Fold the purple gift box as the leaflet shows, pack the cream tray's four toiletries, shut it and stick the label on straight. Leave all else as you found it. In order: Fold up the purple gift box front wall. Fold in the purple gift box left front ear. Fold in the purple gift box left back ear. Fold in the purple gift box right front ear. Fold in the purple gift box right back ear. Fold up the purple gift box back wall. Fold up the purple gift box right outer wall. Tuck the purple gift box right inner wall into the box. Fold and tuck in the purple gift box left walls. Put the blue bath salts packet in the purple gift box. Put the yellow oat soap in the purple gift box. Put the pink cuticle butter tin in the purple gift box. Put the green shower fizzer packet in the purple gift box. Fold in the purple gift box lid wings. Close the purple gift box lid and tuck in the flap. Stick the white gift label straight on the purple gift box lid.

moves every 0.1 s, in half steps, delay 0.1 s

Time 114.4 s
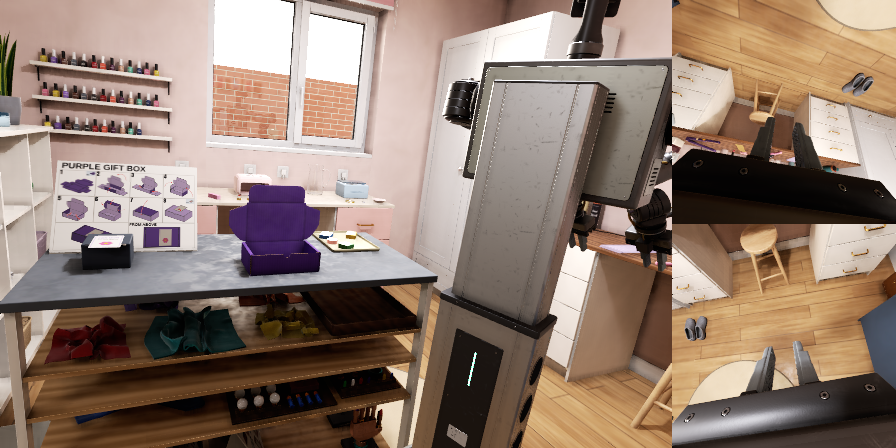C513 R732574522550582526547499412026e736477505 L698574558551581529452499588026e642491596

L499504502501500498500 B500500580
B500501579
R527518503 B500501570
B500500560
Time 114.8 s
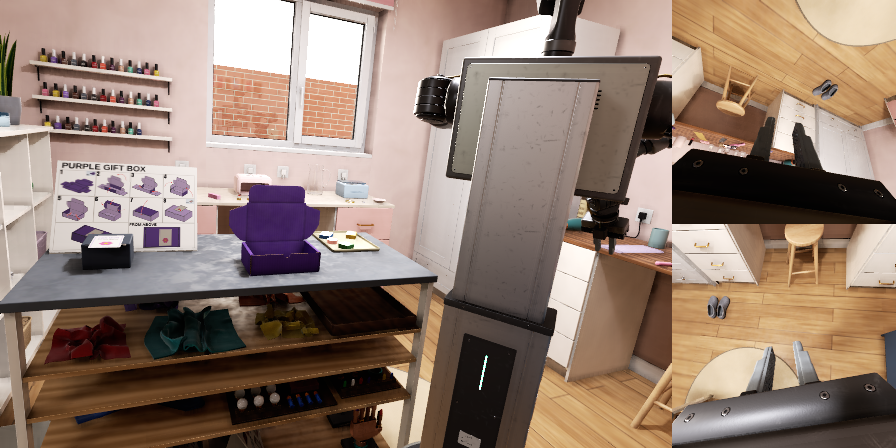C513 R714572549544582536566498425026e729478530 L672573577545580540433500574026e615493599

B500500553
L509492480 B499500543
R498496487503500499500 B499500535
R500500506 B499501525
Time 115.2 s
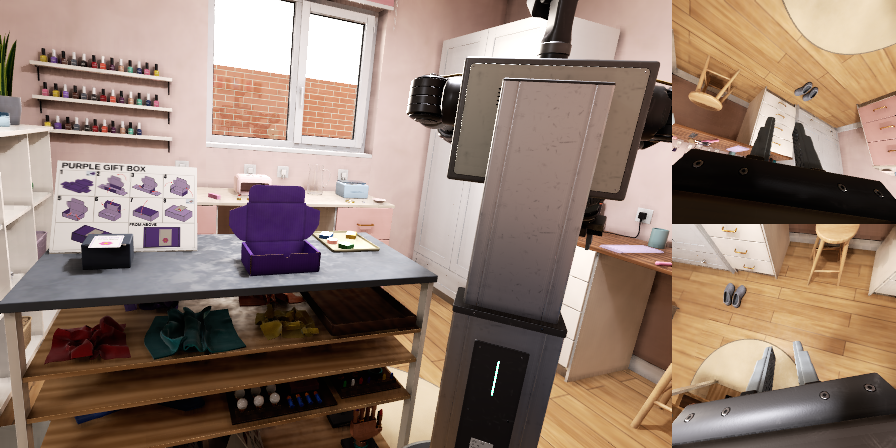C513 R705574561537582543576500435026e724479546 L660574583537580547423499564026e600492596

B500500514
L515522535495500502500
R515518522
L504506501
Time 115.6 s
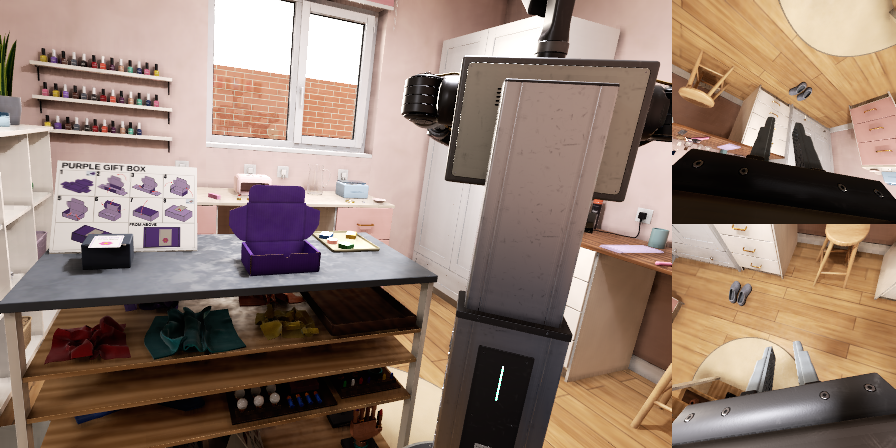C513 R702574568536582544579499438026e723479550 L656574588535581547421499561026e592493596

R498500495 L496500492
L496504499
R502510511498500499500
hold
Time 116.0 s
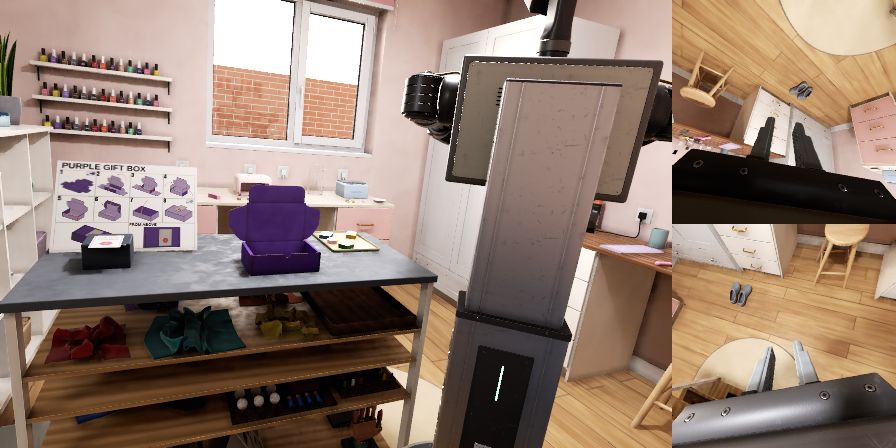C513 R701573565536582545578500438026e724479550 L656573586536580548421499561026e592493596

L506512508
hold
hold
R502506507 L501508504
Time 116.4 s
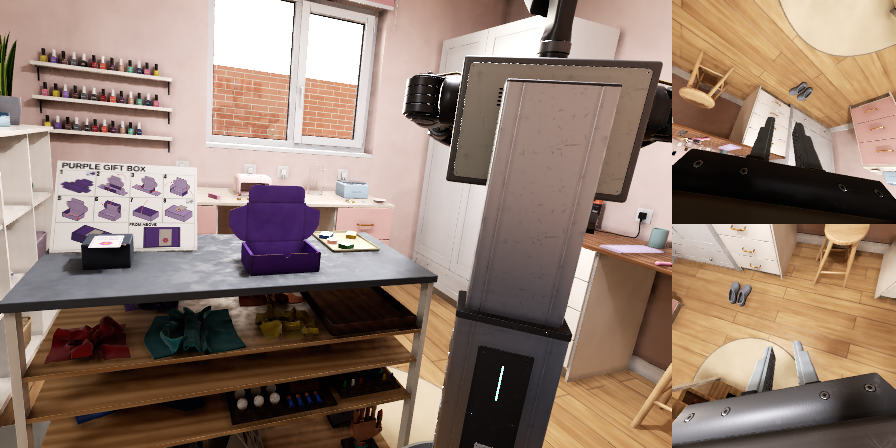C513 R702574566536582544578500437026e724479550 L656574587536580548421499561026e592493597

R503518510e471496515 L504518508e524494492
R506534508e471512517 L504534508e522510491
R504548506e471528515 L502548505e522526491
R502556505e473538516 L502556505e520536492
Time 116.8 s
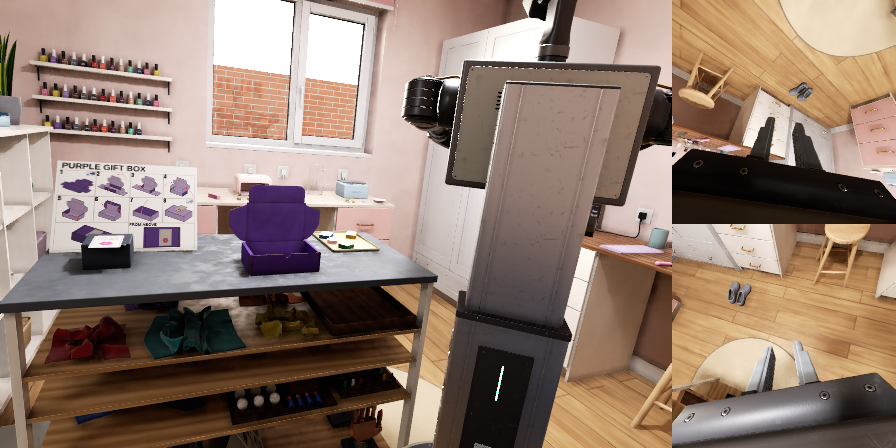C513 R702577567536582544578499437026e723481550 L656578587536580548421499561026e592495596

R501556504e473540516 L501556503e520538490
R502546507e473528516 L501548504e520530492
R502540507e473522516 L502542505e522524493
R502530505e473512516 L502530505e524516493
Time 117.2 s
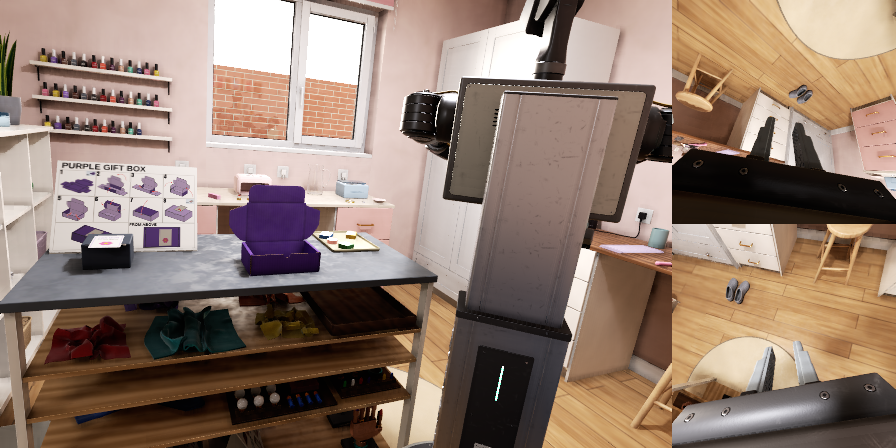C513 R702587567536582544578499438026e723491550 L656587587536580548421499561026e592505596

hold
hold
R504504506500502500500
hold
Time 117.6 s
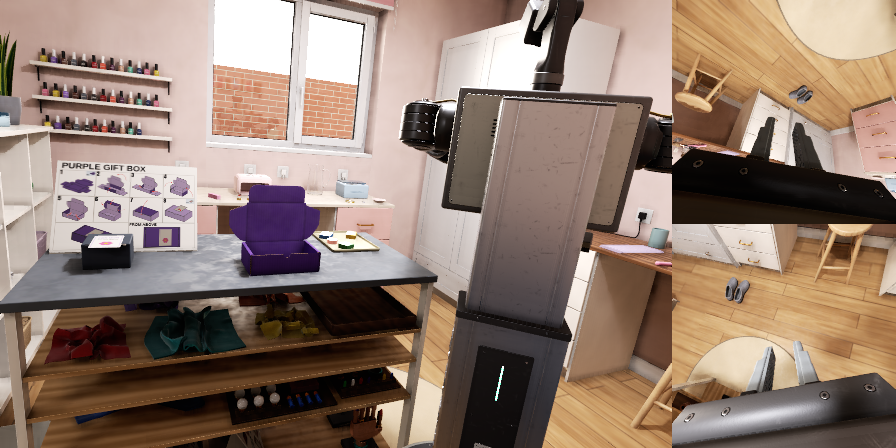C513 R702589567536582544578499438026e723494550 L656589587536580548421499561026e592508597

hold
L460506522492476499500e520454497
L417502539484450497500e516422502
L397498546482440496500e506414502
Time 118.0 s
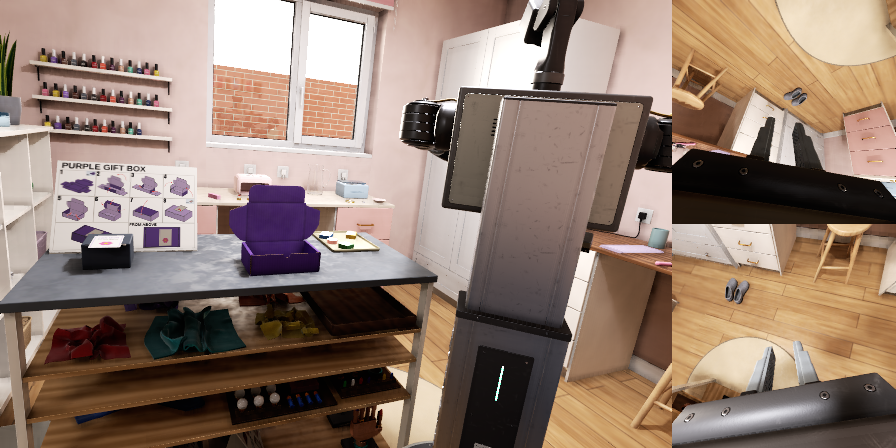C513 R702589567536582544578499437026e723494550 L651589589531582549414502552026e592505597

L394498548482438498500e495422507
L395498546482438498500e482432509
L397500546482438498500e464444513
L397500545482436496500
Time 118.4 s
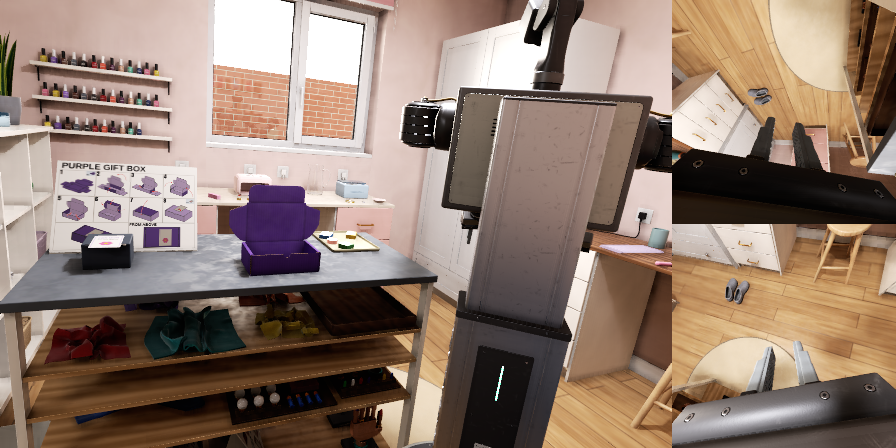C513 R702589567536582544578499437026e723494550 L625587599510588547401510504026e583491601

L398498543485436495500
L398498543487438493500
L400500543488438492500
L401500541490436492500
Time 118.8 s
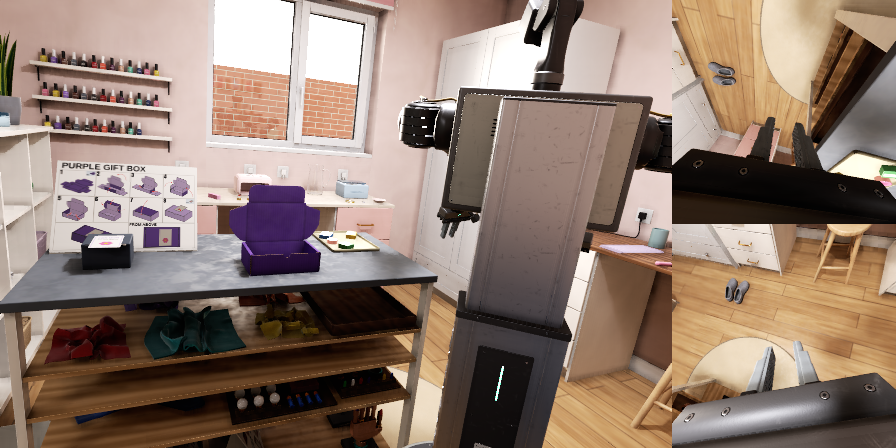C513 R702589567536582544578499437026e723494550 L606586607497591540408513463026e570489605

L401500541490436492500e411472505
L403500542492436493500e411474500
L403502542493436491500e402478495
L403502540493436491500e400482490
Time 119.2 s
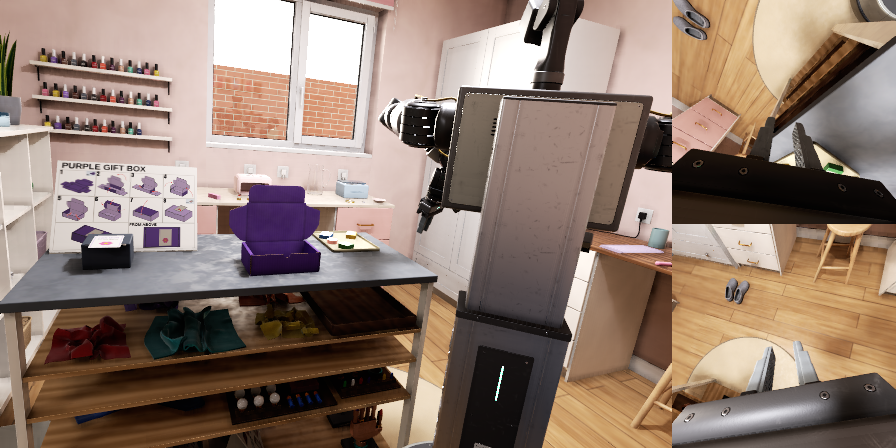C513 R702589567536582544578500437026e723494550 L584585615486594530437515424026e550487606

L403504540494436492500e397484485
L403504542495436490500e397484479
L405506541497436490500
L404506543497436490500
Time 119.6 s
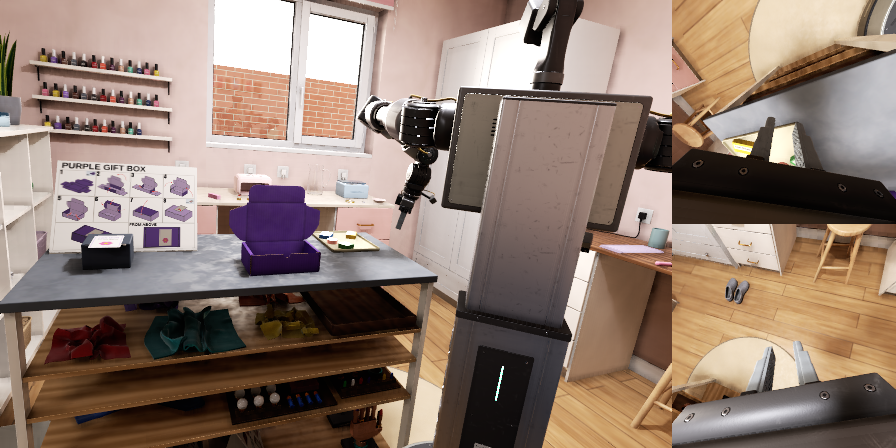C513 R702589567536582544578499437026e723494550 L563585623482597519480515403026e532487604

L404508543498436489503
L404510543498434489500
L404510543500434489510
L404512545500436489500
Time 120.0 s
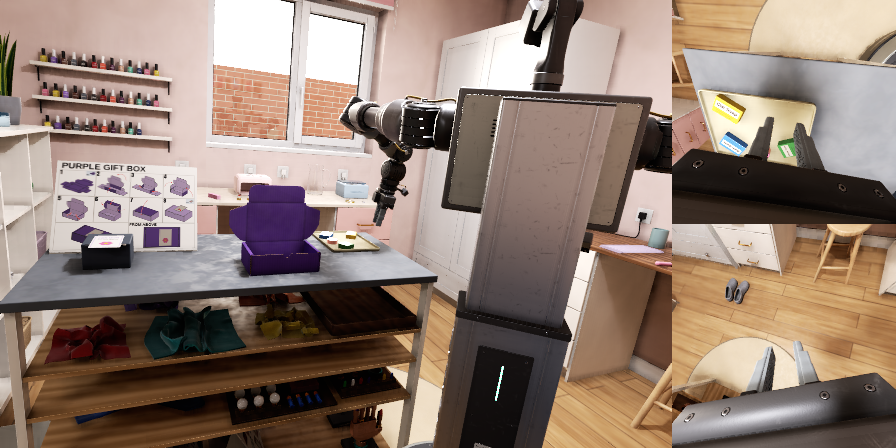C513 R702589567536582544578499437026e723494550 L543586631484598508529513405035e517489599

L404514545500436489510
L406516545500436489500
L405516547500436489512
L405518547501436490500
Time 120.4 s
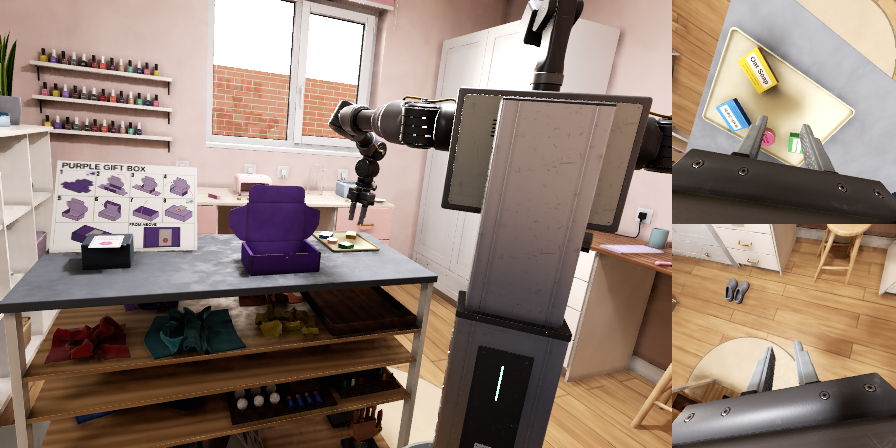C513 R702589567536582544578499437026e723494550 L523588639490599502570508429053e508493595

L404520549501438490511
L406520550501440490500e471506481
L414520546501444492500e483506488
L441514534502462494500
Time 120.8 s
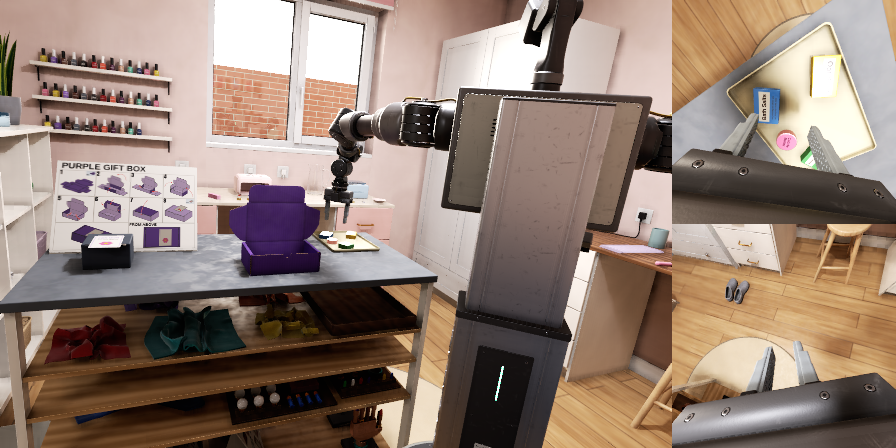C513 R702589567536582544578499437026e723494550 L501591648499600500596501472069e511501597

L469512521501482498500
R502506505 L486506514
hold
hold
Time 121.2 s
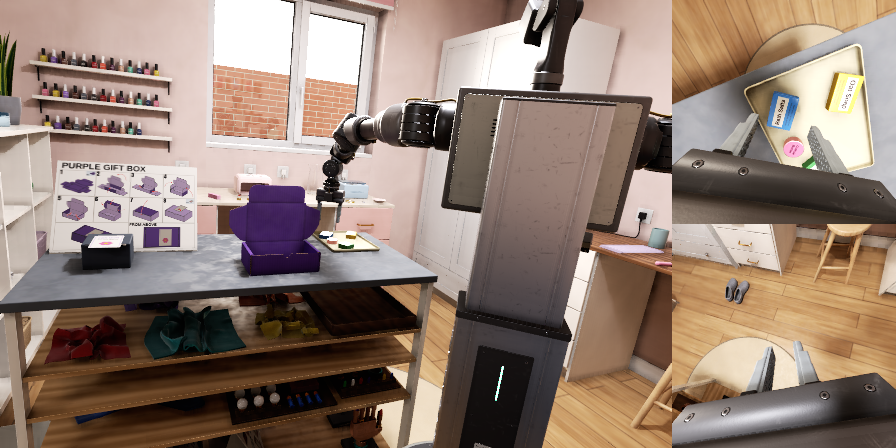C513 R702589567536582544578499437026e723494550 L498592650500600501598500480069e513503597

hold
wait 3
L491508514
L490508516
hold
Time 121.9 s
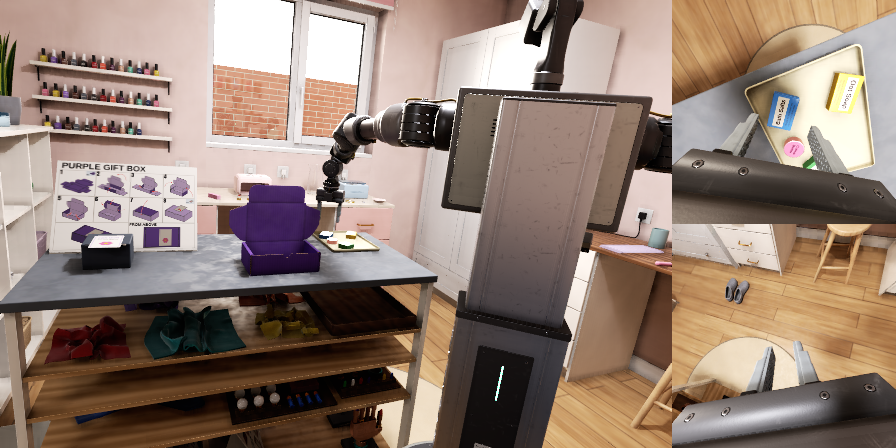C513 R702589567536582544578499437026e723494550 L498592650500600501598500479069e513503597

hold
hold
L492538506497500501494
L491568501496500501500
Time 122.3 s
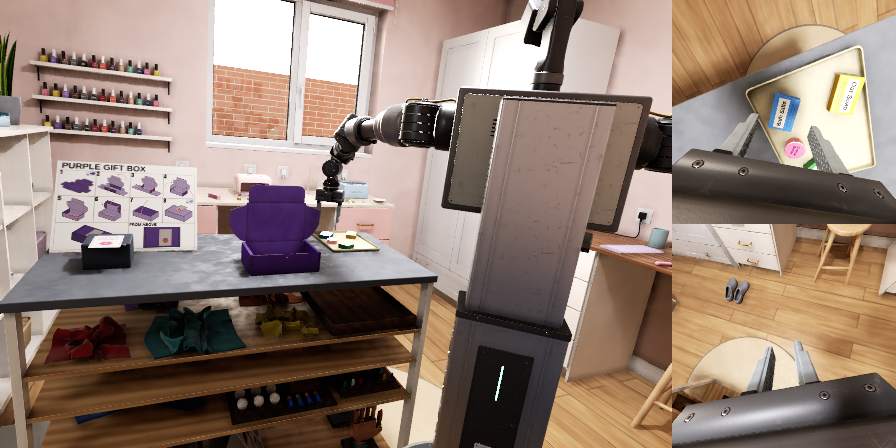C513 R702589567536582544578499437026e723494550 L498592650500600501598500479069e514503598

L492576504
L492566510
L492550512
L492536512
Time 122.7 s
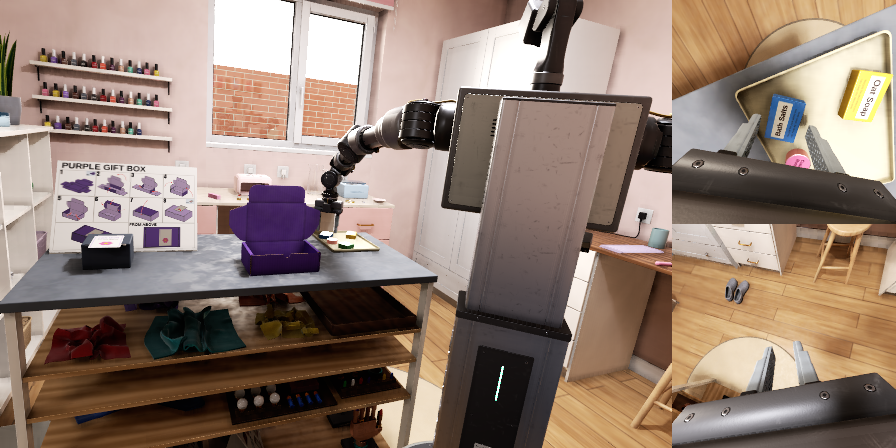C513 R702589567536582544578499437026e723494550 L497605649500600500598500479063e519515598

L491524514
hold
hold
L491512514500500500472
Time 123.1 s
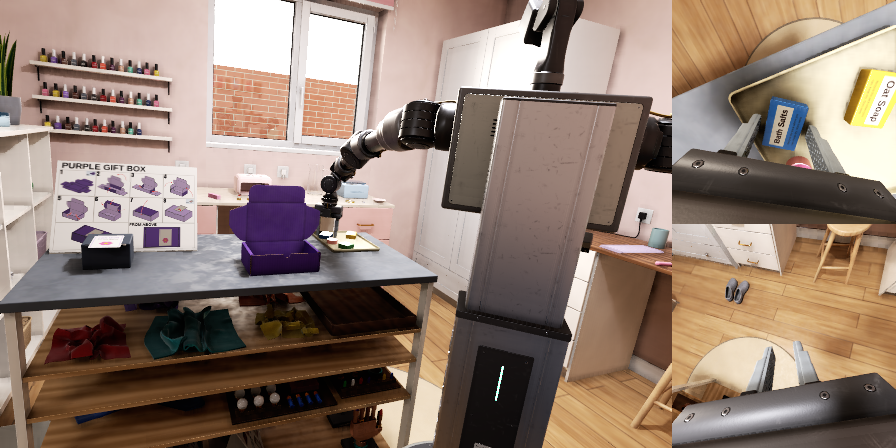C513 R702589567536582544578499437026e723494550 L497607648500600500598500479063e520517598

hold
L493510514498498499500
L493510514
L493506514
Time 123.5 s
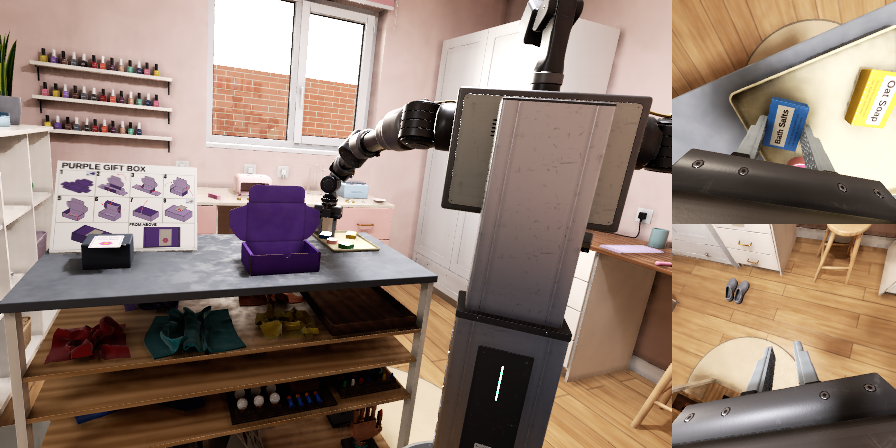C513 R702589567536582544578499437026e723494550 L497607649500600501598500479045e519516597

L493482514
L493454514
L492442512
L494444511
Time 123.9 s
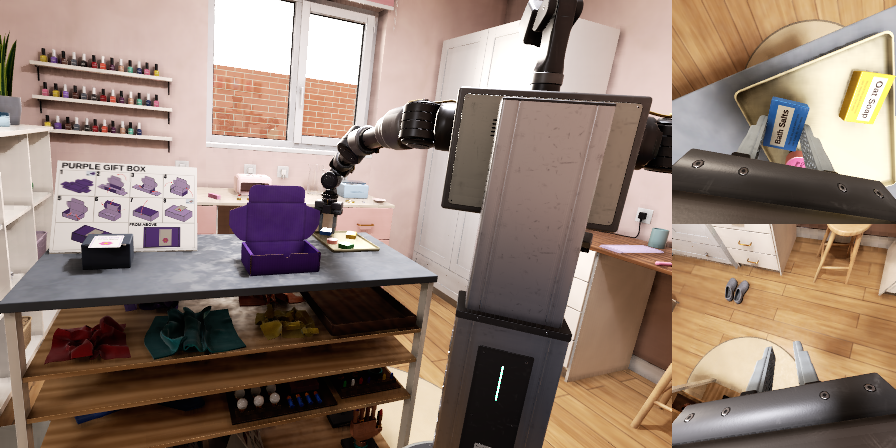C513 R702589567536582544578499437026e723494550 L497602649500600500598500479045e516511597

L494466511
L496490511
hold
hold
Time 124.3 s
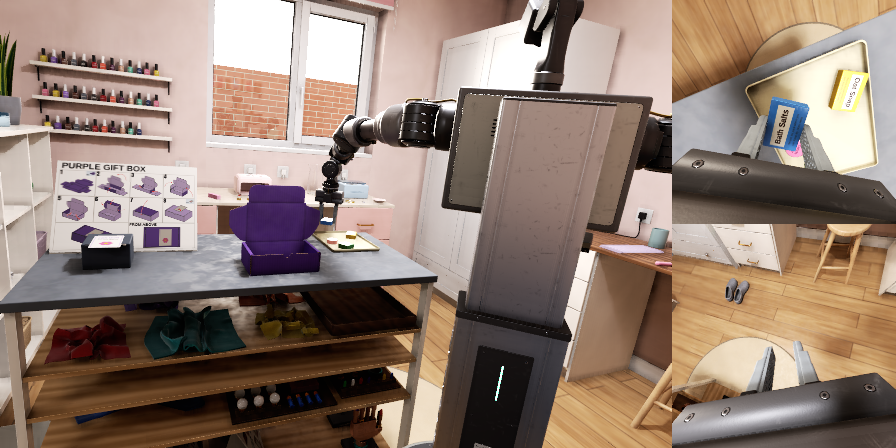C513 R702589567536582544578499437026e723494550 L497592649500600500598500479045e513504597

L494506511
hold
hold
hold
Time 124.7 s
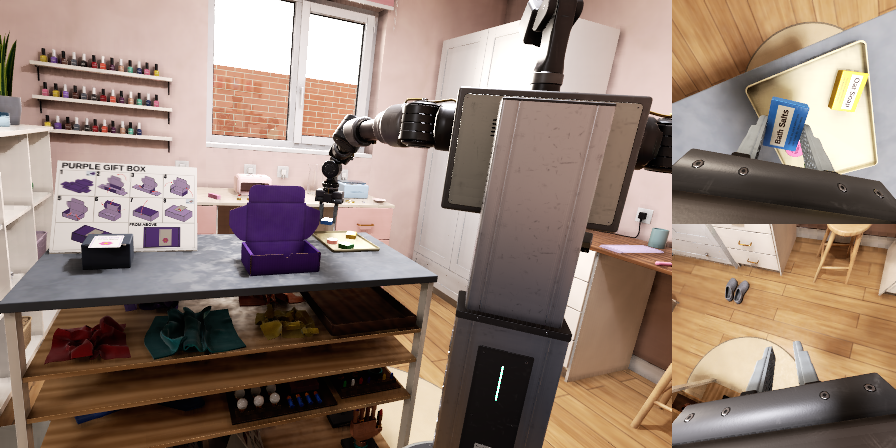C513 R702589567536582544578499437026e723494550 L497592649500600500598500479045e513504597

L507506468496500499500
L522502425
L527492404
L530490396
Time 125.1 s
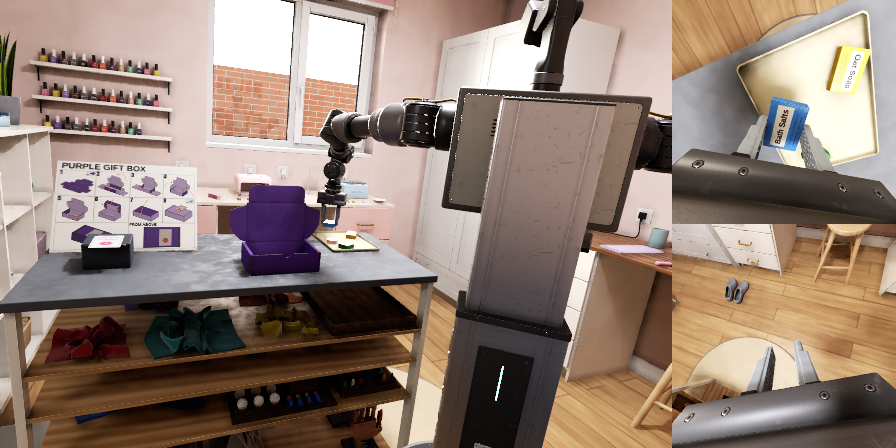C513 R702589567536582544578499437026e723494550 L500593638500600499598500479045e501501591

L531494399
L535498400
L534498397e419480410
L531496394
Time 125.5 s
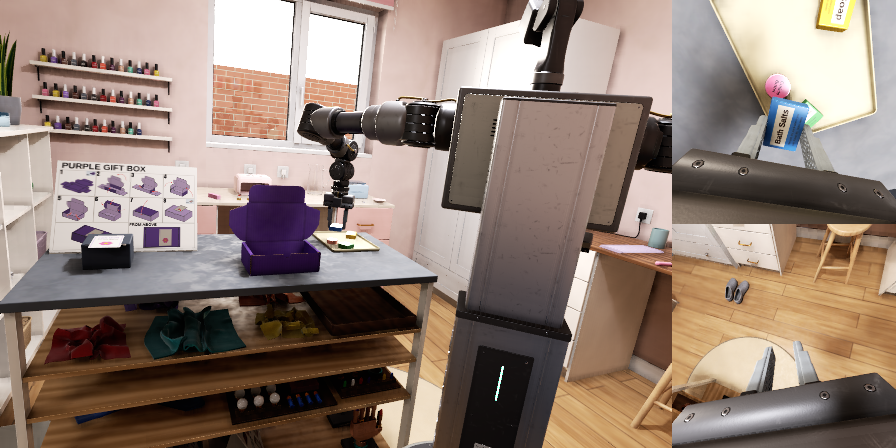C513 R702589567536582544578499437026e723494550 L507591616500600499598500479045e483498576

L531498392
L531498394
L533498395
L530498396
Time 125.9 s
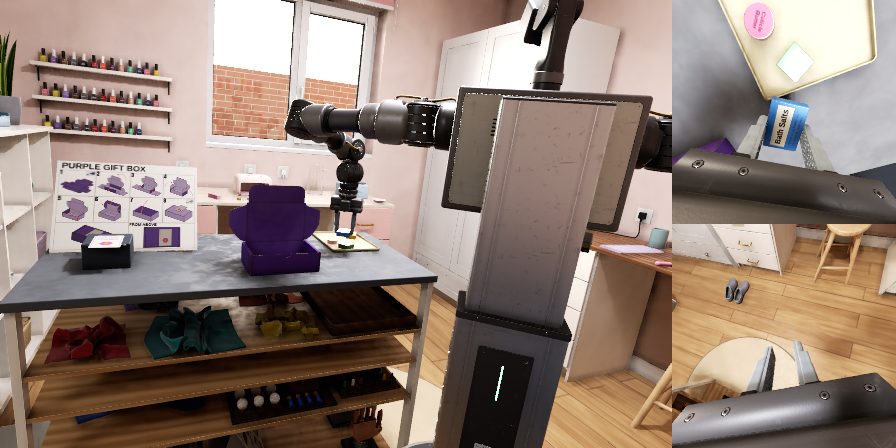C513 R702589567536582544578499437026e723494550 L515589590500600500598500479045e473496563

L515498397498490499500
L496498401498480499500
L477500420500470500500
L460502444500464500500
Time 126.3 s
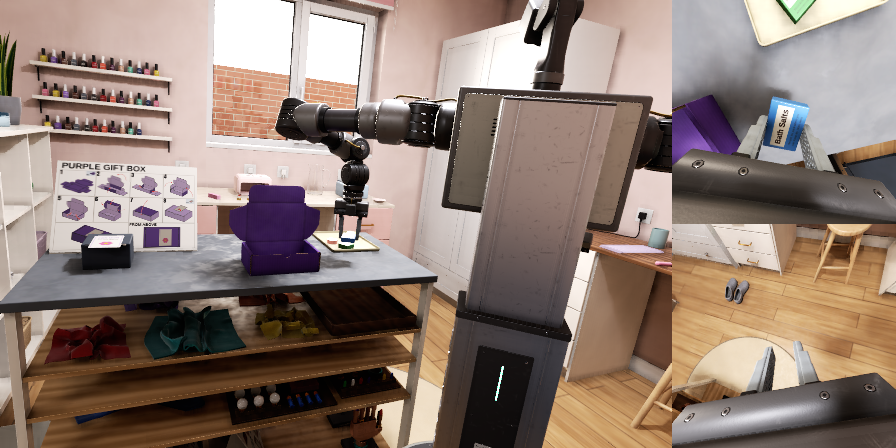C513 R702589567536582544578499437026e723494550 L516588572500600500599500489045e468496556

L449502465500462500500
L447502477500462500500
L440504479501462503500
L434504477501462503500e470492369
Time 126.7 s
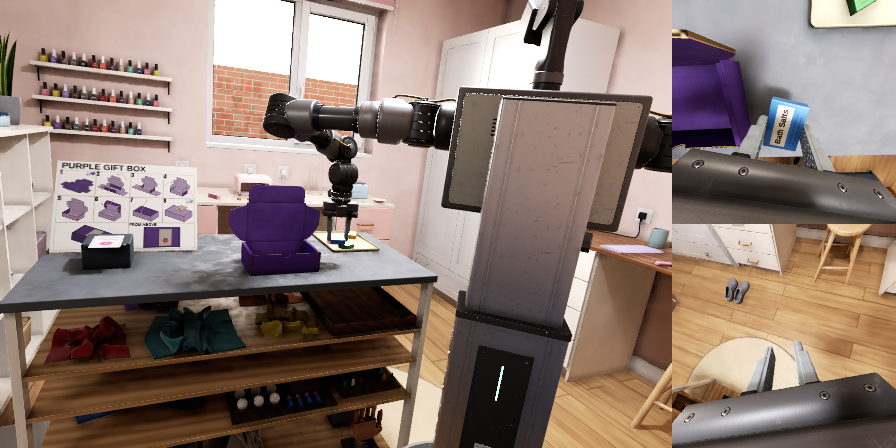C513 R702589567536582544578499437026e723494550 L505588564500600500599500517045e462495540

L421502472502466501500
L408502466502474501500
L399502460502484501500
L398502460
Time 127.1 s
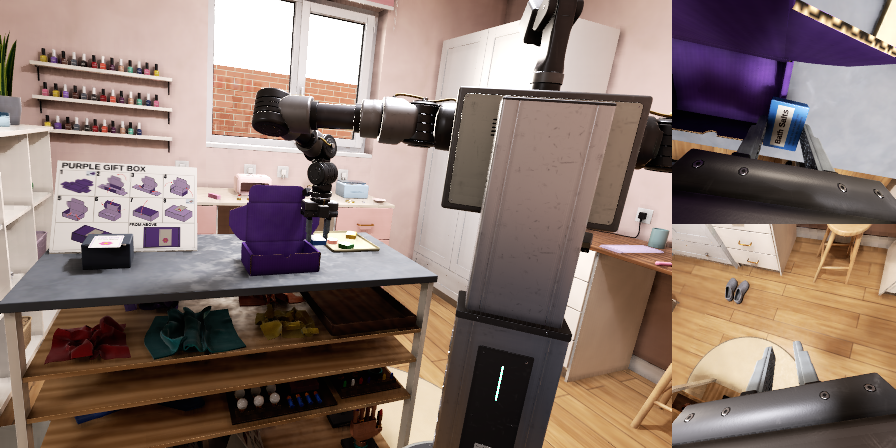C513 R702589567536582544578499437026e723494550 L487588557499600502592500538045e458493520

L399504460e507486365
L399504460e512488381
L406514461e514490401
L415526466e513496422
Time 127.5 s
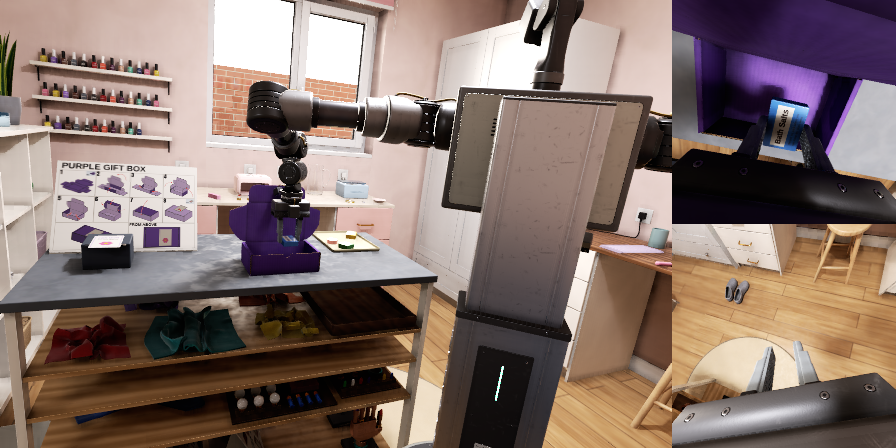C513 R702589567536582544578499437026e723494550 L465588548499600502592500540045e458491501

L442552478e508516446
Re473490516 L474576491e507532468
L496576501e505534480
L501560503e505526480
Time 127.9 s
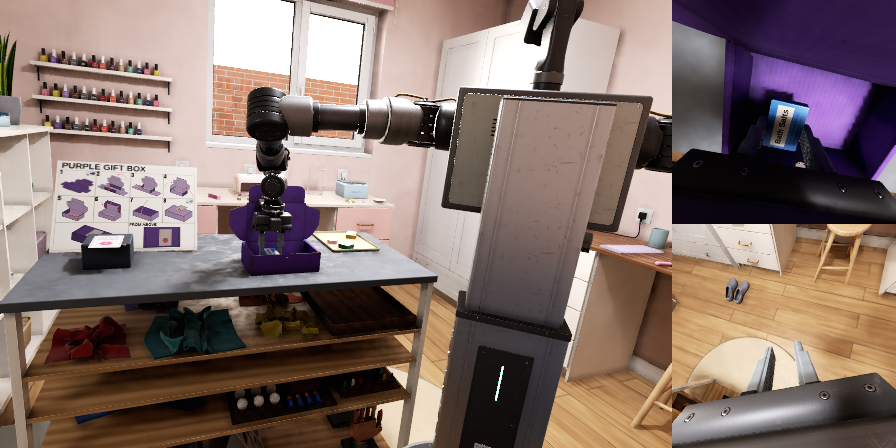C513 R702589567536582544578499437026e723494550 L455600543499600502592500540045e459495497

L502534501
hold
L502502501
hold
